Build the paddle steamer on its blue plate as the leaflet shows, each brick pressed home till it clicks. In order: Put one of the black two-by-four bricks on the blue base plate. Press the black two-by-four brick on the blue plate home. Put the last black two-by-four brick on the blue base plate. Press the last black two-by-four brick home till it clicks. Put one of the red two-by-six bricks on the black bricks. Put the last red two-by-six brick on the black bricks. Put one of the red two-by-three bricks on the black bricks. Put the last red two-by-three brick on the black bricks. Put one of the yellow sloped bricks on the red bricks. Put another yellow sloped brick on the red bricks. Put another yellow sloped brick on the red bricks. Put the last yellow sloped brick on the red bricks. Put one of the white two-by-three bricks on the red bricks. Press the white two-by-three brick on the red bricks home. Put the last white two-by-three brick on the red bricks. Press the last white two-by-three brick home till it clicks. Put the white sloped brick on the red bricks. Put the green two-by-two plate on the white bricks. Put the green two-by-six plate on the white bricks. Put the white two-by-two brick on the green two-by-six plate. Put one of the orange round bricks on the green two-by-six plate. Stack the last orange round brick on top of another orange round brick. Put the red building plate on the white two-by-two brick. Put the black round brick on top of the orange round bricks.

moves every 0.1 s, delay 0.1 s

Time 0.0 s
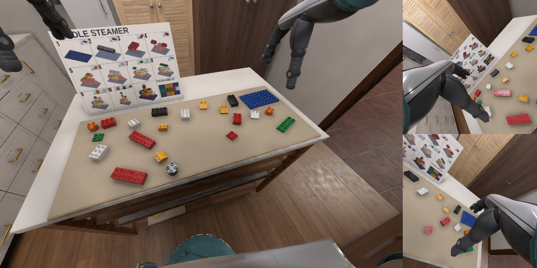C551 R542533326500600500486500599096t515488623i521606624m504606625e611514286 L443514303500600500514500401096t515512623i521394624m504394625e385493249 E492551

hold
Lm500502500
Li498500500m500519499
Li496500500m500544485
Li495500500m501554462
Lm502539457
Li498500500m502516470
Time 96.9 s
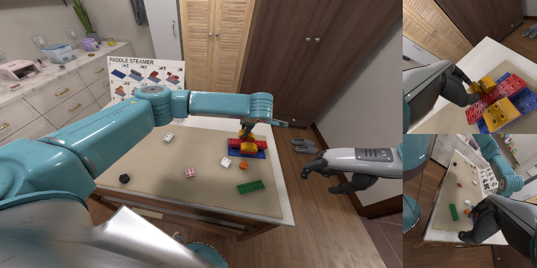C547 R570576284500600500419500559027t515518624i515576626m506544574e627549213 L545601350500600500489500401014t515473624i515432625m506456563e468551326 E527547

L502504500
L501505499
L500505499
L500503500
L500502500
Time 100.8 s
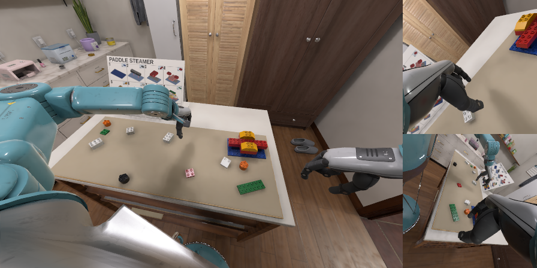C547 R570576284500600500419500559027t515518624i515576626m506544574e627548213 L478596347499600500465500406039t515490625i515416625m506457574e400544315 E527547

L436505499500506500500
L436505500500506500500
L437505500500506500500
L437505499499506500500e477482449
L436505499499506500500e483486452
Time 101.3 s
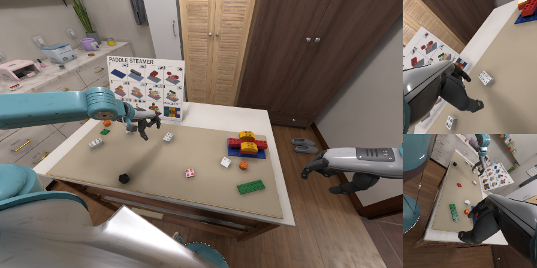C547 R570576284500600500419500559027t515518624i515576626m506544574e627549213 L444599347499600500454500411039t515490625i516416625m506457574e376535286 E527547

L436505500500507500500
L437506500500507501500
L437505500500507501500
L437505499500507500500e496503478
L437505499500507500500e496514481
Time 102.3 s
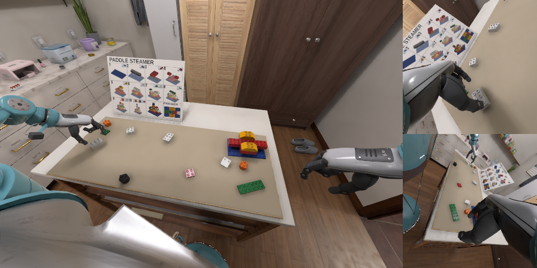C547 R570576284500600500419500559027t515518624i515576626m506544574e627549213 L382606346501600500436501423039t515490625i516416625m506457574e370536261 E527547

hold
L500500500
hold
hold
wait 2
L500508500
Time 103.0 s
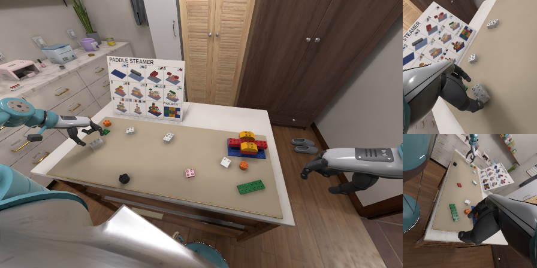C547 R570576284500600500419500559027t515518624i515576626m506544574e627549213 L380608346500600500436500423039t515490625i516416625m506457574e370537262 E527547

L499516500t500498500i500503500
L499516500t500496500i500505500
L500511500i500505500
L500506499t500497500i500505500
Lt500497500i500505500
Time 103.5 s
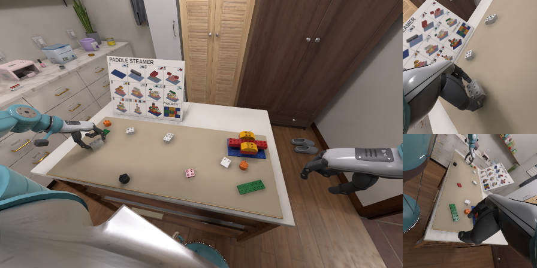C547 R570576284500600500419500559027t515518624i515576626m506544574e627549213 L380614345500600500436500423033t515486625i516421625m506457574e370538264 E527547

L500500500t500497500i500505500
Lt500496500i500505500
Li500503500
L501498500t501488498i501511498m500500498
L503490500t502480496i502519496m500500497
L509481500500502499500t501478495i502521494m500500497
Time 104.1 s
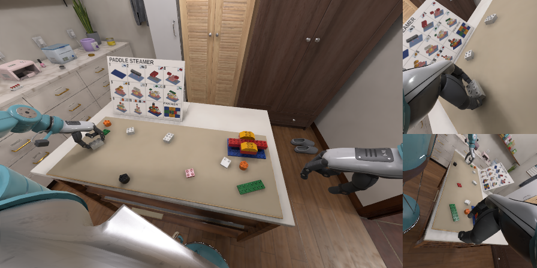C547 R570576284500600500419500559027t515518624i515576626m506544574e627549213 L380613345500600500436500423027t515483625i515426625m506457573e370538264 E527547

L527478499500505499500t501477495i502524494m500500497
L545480499500508498500m500500497
L555486498500510498500m500500497
L559491499500511497500m500500497
L560494499499511497500
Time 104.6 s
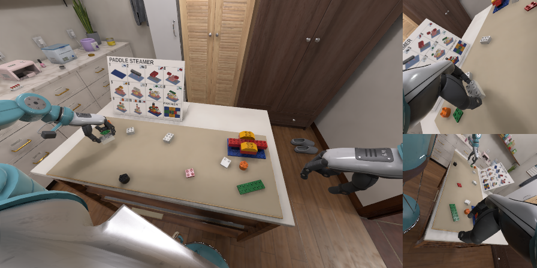C547 R570576284500600500419500559027t515518624i515576626m506544574e627549213 L400604345502600500427502432027t515483624i514426625m506457568e370535263 E527547

L561495499499511497500i504523494m500500497
L561495499500511497500
L561495498500511497500
L561494498500511497500m500499498
L560495498499510497500
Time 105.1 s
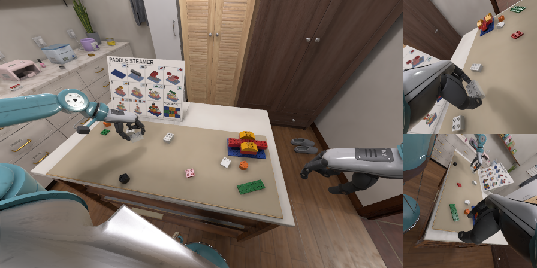C547 R570576284500600500419500559027t515518624i515576626m506544574e627549214 L433601344507600499414505448027t515483624i515426625m506457565e372534275 E527547

L560495499499510497500
L561494499499511498500
L561494499499511498500
L561495498499511497500
L561495499499511497500
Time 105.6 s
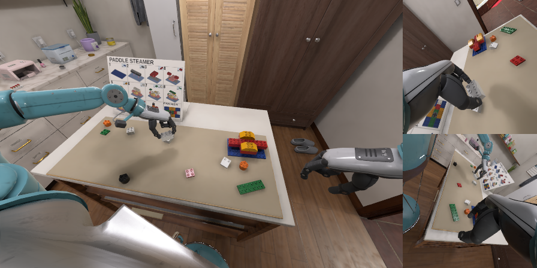C547 R570576284500600500419500559027t515518624i515576626m506544574e627549213 L470598344511599494405508468027t515483624i515426625m506456563e384539300 E527547

L560495499499510497500e536505540
L560495499499510498500
L561494499499511498500
L561495499499511497500
L561495499499510497500
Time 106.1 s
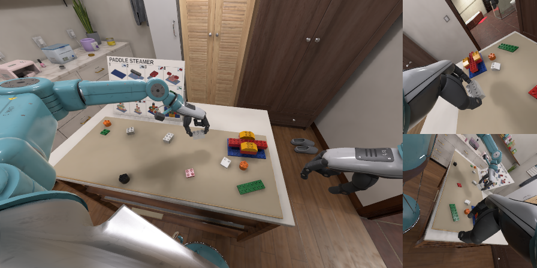C547 R570576284500600500419500559027t515518624i515576626m506544574e627549213 L503595343513599489401511488027t515483624i515426625m506456563e407543320 E527547

L560495499499510498500e553503524
L560495498499510498500e557502520
L559496499499510498500e557506514
L555499499499510498500e557507509
L542505499499507498500
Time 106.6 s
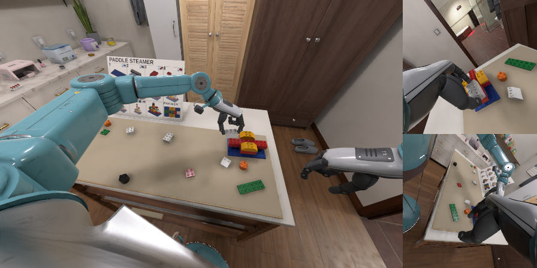C547 R570576284500600500419500559027t515518624i515576626m506544574e627549214 L532593342513598484401514505027t515483624i515426625m506456563e432545329 E527547

L527508499500504499500
L511506500
L503502500
L500501500500500499500
hold
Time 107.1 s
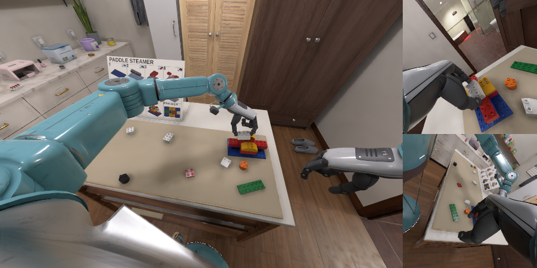C547 R570576284500600500419500559027t515518624i515576626m506544574e627549213 L542595342513598483402515510027t515483624i515426625m506456563e446547330 E527547

hold
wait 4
L500502501
L500505501500499500500
L501507501
L500508501
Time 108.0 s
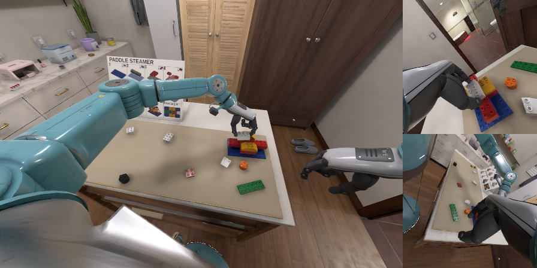C547 R570576284500600500419500559027t515518624i515576626m506544574e627549213 L542596342514598483402516510027t515483624i515426625m506456563e446548330 E527547

L500505502
L500501504
L501500503501500500500
L501501500503500500500
L501503498506499501500
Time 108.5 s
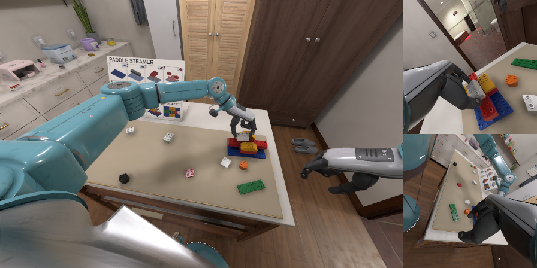C547 R570576284500600500419500559027t515518624i515576626m506544574e627549213 L542598343514598483402516510027t515483624i516426625m506456563e446550330 E527547

L501504496509499503500
L503505495510499508500
L504505496509499512500
L503506497506500509500
L500507499
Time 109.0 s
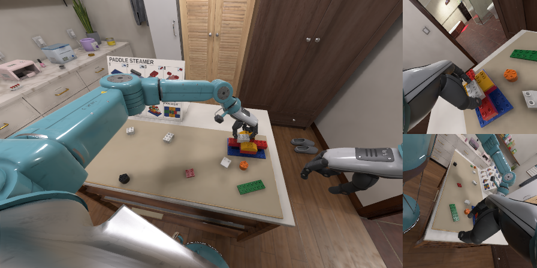C547 R570576284500600500419500559027t515518624i515576626m506544574e627549213 L543601342503600498401504510027t515483624i516426625m506456563e449544330 E527547

Le501498500
L499502500
hold
hold
hold
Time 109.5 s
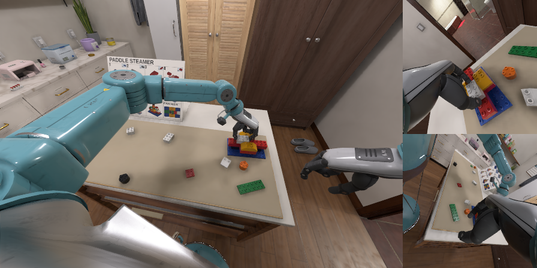C547 R570576284500600500419500559027t515518624i515576626m506544574e627549214 L543602342500600500401500510028t514484624i515426625m506456563e450543330 E527547

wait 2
L500501500t501488498i501512498
L500500500t500501500i500501500
Li500499500
L500498501t500501500i500498500
L499490501t500501500i500498500
L503482500500501500500t500502500i500498500
L517485498t500504500i500495500m500501504
L530494497t501503500m500500506
L524502497m500500506
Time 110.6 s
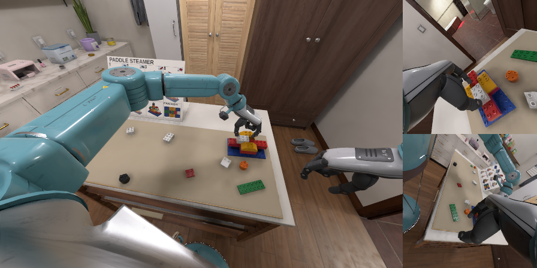C547 R570576284500600500419500559027t515518624i515576626m506544574e627549214 L548597342500600500401500511034t514488624i515420625m506456566e457541330 E527547

L509505499m500500506
L499508500500500500500m500500505
L497511500500500501500
L498514499m500500502
L497517499t501500500
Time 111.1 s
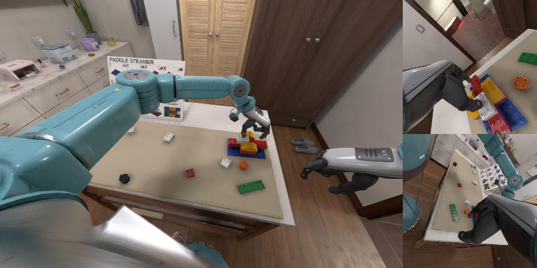C547 R570576284500600500419500559027t515518624i515576626m506544574e627549214 L552599342500600500401500511036t514488624i515418625m506456573e459543329 E527547

L497516500499500501500
Lt502499501
hold
Lt503500501
hold
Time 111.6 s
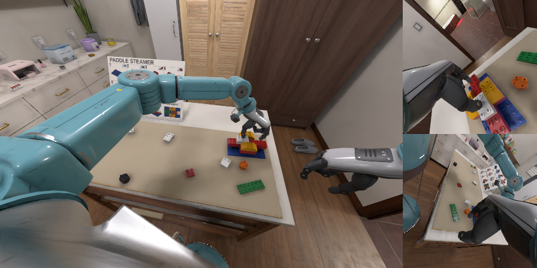C547 R570576284500600500419500559027t515518624i515576626m506544574e627549214 L552599341497600501401497511036t514488624i515418625m506456574e460543329 E527547

hold
L498507500t504500501e496501501
L499500500
L500495500
L499491500
L494486500t499500500
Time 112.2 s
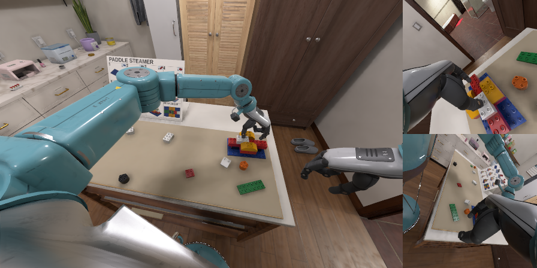C547 R570576284500600500419500559027t515518624i515576626m506544574e627548213 L551598341497600500401498511036t517488625i515418625m506456574e460541329 E527547

L487484502500501499500
L470489505500503499500t498500499
L454497506500504500500t499498500i500503500
L445503506500504500500t499496500i500505500e450501501
L443506507499505500500t500495500i500505500e449502497
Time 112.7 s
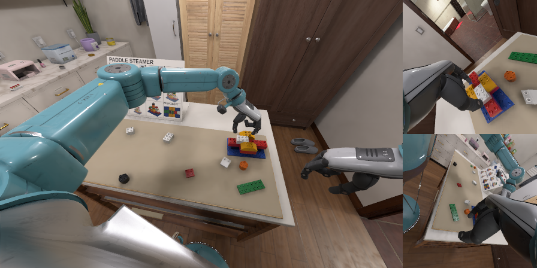C547 R570576284500600500419500559027t515518624i515576626m506544574e627549213 L536593343499600500401499515034t516487625i515420625m506456574e442539330 E527547

L442508507499505500500t500494499i500505499m500500499e451505494
L442509507499505500500t500499500i500501500m499500500e452506490
L442509507499505500500t500496500i500505500m500500499e454505487
L442508508500505500500t500501500i500499500m500500501e458504485
L442509507500505501500i500499500e462504484
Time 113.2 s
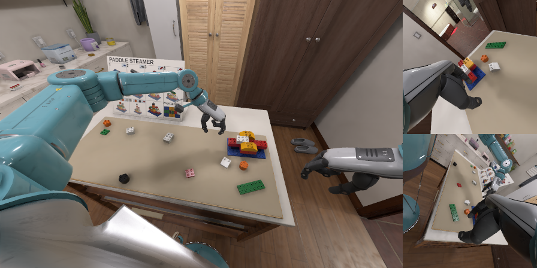C547 R570576284500600500419500559027t515518624i515576626m506544574e627549213 L505597346500600500403500524025t516481624i515426625m506456574e416542324 E527547

L442508507500505501500e464502482
L442509507499505500500e468501482
L443509508499505500500
L445511507500505501500
L450511506500505501500
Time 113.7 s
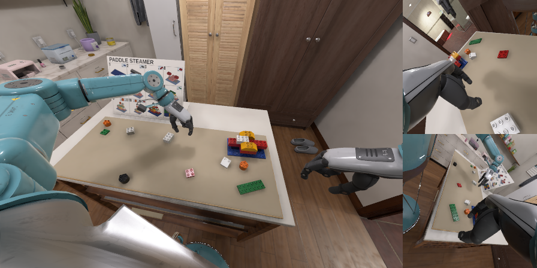C547 R570576284500600500419500559027t515518624i515576626m506544574e627549213 L474602350500600500406500533027t515482624i515424625m506456575e398543314 E527547

L463513505
L477514503500502500500
L489509502
hold
L500500500
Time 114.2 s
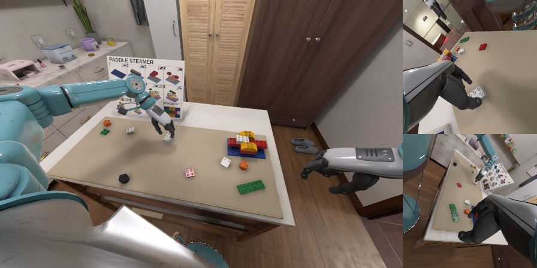C547 R570576284500600500419500559027t515518624i515576626m506544574e627549213 L459607352500600500407500537027t515483624i515424625m506456575e395544311 E527547

hold
hold
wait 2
L500508500
L501515500t500497500i500502500
L500515500t500495500i500504500
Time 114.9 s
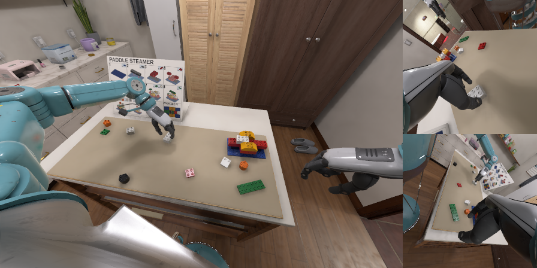C547 R570576284500600500419500559027t515518624i515576626m506544574e627549213 L459610352500600500407500537027t515482624i515425625m506456575e395545311 E527547

L500511500i500504500
L500507499t500496500i500505500
Lt500496500i500504500
Li500504500
Lt500496500i500505500
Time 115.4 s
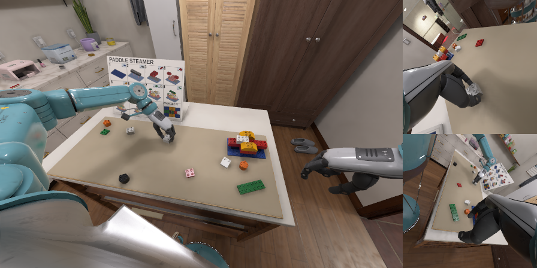C547 R570576284500600500419500559027t515518624i515576626m506544574e627549213 L459614352500600500407500537018t516476624i516430625m506456575e396546311 E527547

Lt499500500i499500500
L501498500t500493498i501507498m500500498
L504488500500498500500t501484496i502516496m500500497
L511478499500494500500t502478493i503521493m500500497
L529475496502484501500t502479494m500500497
L546478494503474502500t502478494i503521493m500500497e502489503
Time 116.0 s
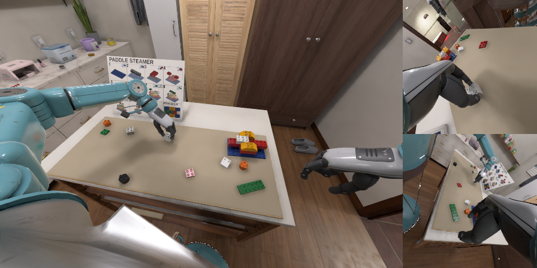C547 R570576284500600500419500559027t515518624i515576626m506544574e627549213 L462609352500600500406500534015t515474624i516433625m506456572e395544311 E527547

L554483493503470502500m500500497
L556487493502469502500m500500497
L557489493502470502500
L557490493502470502500m500500497
L558490493502469503500e548504526
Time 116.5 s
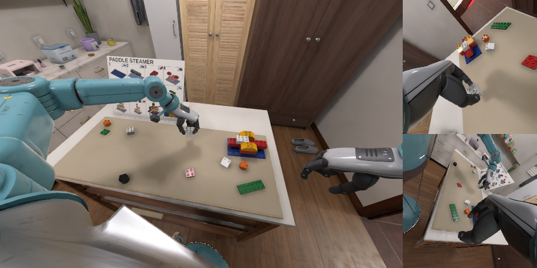C547 R570576284500600500419500559027t515518624i515576626m506544574e627549213 L489600349494600503402494482014t515474624i516433625m506456567e402540317 E527547

L562490493502467503500m500500497
L565490493502466503500
L565490494502465504500
L565490494501465504500m500499498e591494507
L565490494500466504500e593491495
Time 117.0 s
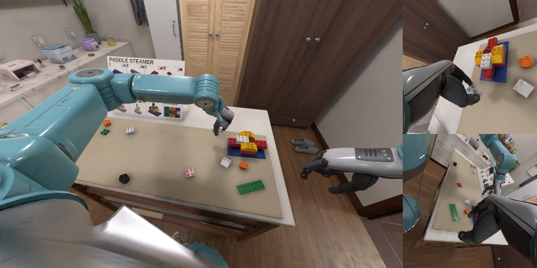C547 R570576284500600500419500559027t515518624i515576626m506544574e627549213 L525594345485599499435489425014t515474624i516433625m506456564e447541330 E527547

L562491494499467504500
L557495493499469504500
L550500493499473504500
L536508495500481502500
L521515497500489501500
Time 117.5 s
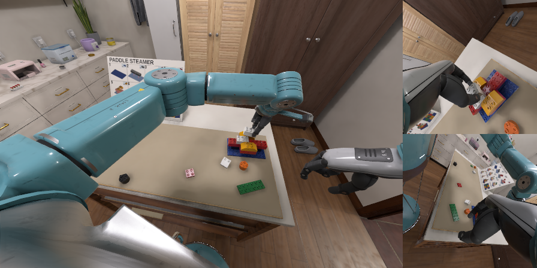C547 R570576284500600500419500559027t515518624i515576626m506544574e627549214 L555591341483598487484484402015t515474624i516433625m506455562e488540317 E527547

L508512499
L502505499500499500500
hold
hold
hold
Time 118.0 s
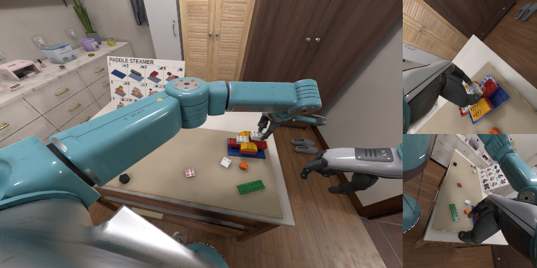C547 R570576284500600500419500559027t515518624i515576626m506544574e627549213 L559595341483598486491485402015t515474624i516433625m506455562e491541315 E527547

hold
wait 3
L501505501501498503500
L501508501501497505500
L501509500501498504500
L500507500
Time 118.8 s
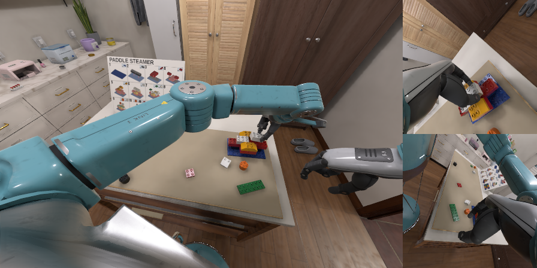C547 R570576284500600500419500559027t515518624i515576626m506544574e627549214 L559598341479597487494485401015t515474624i516433625m506455562e495542312 E527547

L500505502
L501502504t503478493
L501501503501501500500
L500501501502501499500
L499502498506501497500
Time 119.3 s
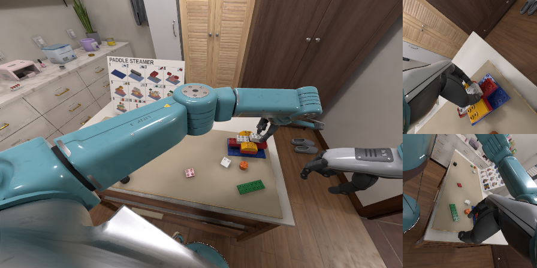C547 R570576284500600500419500559027t515518624i515576626m506544574e627549214 L559599342478597488494486401015t516474624i516433625m506455562e495543311 E527547

L498504497509501495500
L496504497508501490500e478501517
L494503497506501486500
L494504498503500490500
L496507498
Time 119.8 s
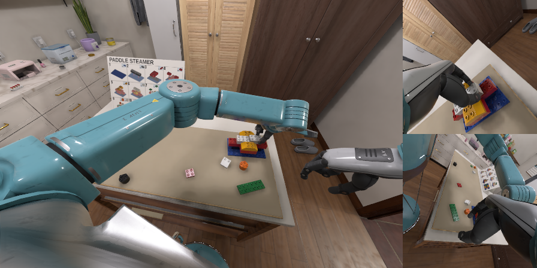C547 R570576284500600500419500559027t515518624i515576626m506544574e627549213 L558601341494600501491500400015t517474624i516433625m506455562e486544318 E527547

hold
hold
L499502500
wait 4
L500501500t501489497i501511497
Lt499500500i500501500
L500500500t500501500i500499500
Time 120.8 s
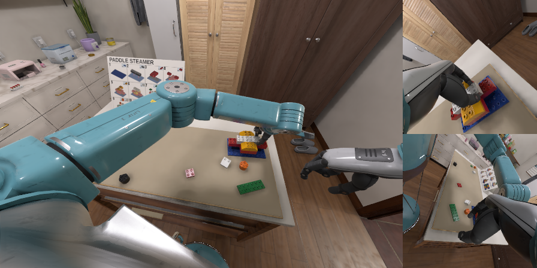C547 R570576284500600500419500559027t515518624i515576626m506544574e627549213 L557602341496600501492500400017t516475624i516432625m506455562e484545319 E527547

L500499500t500501500i500499500
L500491500499501498500t500501500i500498500
L499483503499501495500t500502500i500498500
L495486515500501496500t500504500i500497500m500500501
L493495525m500501505
L495502520m500502507
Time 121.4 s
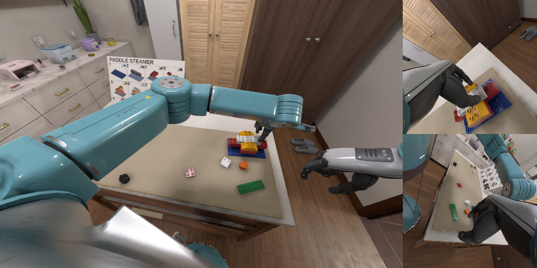C547 R570576284500600500419500559027t515518624i515576626m506544574e627549214 L557597343500600500490500400021t516477624i516429625m506455562e481543322 E527547

L498505508t499501500i499499500m500502508
L499508500m500500506
L499510499m500499504
L499512499499500501500
L498514499
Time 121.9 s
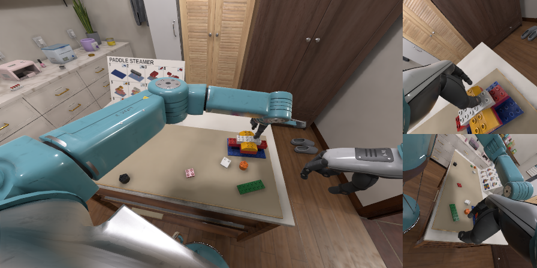C547 R570576284500600500419500559027t515518624i515576626m506544574e627549214 L555599348500600500490500400022t515479624i515427625m506457572e479545322 E527547

Lt500502501m500500501
L498511500t500503501
hold
Lt500504501
hold
Lt500505502
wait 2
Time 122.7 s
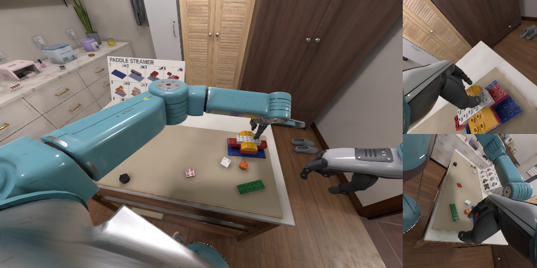C547 R570576284500600500419500559027t515518624i515576626m506544574e627549214 L555600348500600499490499400022t515478624i515427625m506457574e479545322 E527547

L499506500t499506501e501498500
L500500500
L501496500t499506501
R499500501 L499492499
R493502505 L494487499
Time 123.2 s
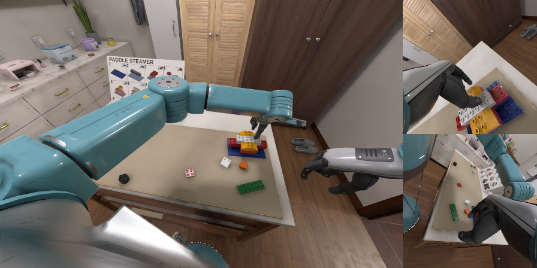C547 R570576284500600500419500559027t515518624i515576626m506544574e627549214 L555598348499600499490499400027t515483625i515427625m506457574e479543322 E527547

R485506512 L486484502t500499500
R475513521e492507529 L469487504500501500500t500497499
R468519527e488509536 L452493506500502500500t500496499
R463522530e483512541 L442499507500502500500
R460524531e479514542 L439503506500502500500
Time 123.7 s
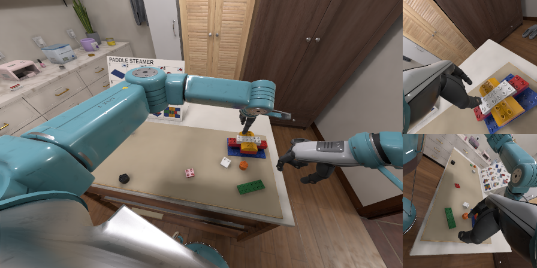C547 R559582294500600500419500559027t515518624i515576626m506544574e623552225 L539593350500600500488500401024t515481625i515427625m506457574e466540327 E527547

R460525532 L439505506499502501500
R461525533 L438505506499502501500e437499500
R461525532 L438505506499502500500e437497495
R461525532 L439504506500503500500e438497489
R463526530 L439505507
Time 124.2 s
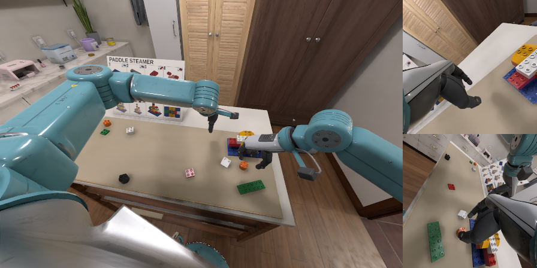C547 R537595311500600500419500559027t515518624i515576626m506544574e609559247 L506595353500600500484500401024t515480625i515427625m506457574e432540329 E527547

R466526527 L440504507499502501500
R476524519 L440505506499502501500
R486519512 L439504506500502500500
R494512505 L439504506500502500500
L440504506500503500500
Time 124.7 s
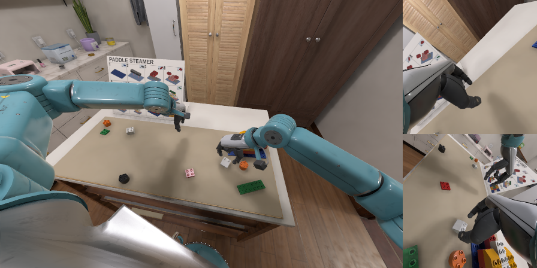C547 R524608321500600500419500559027t515518624i515576626m506544574e594565258 L470597356500600500480500402024t515480625i515427625m506457574e395540311 E527547

L440504506
L439505506500502500500
L439505507500502500500
L439504507500502500500
L439504506500502500500
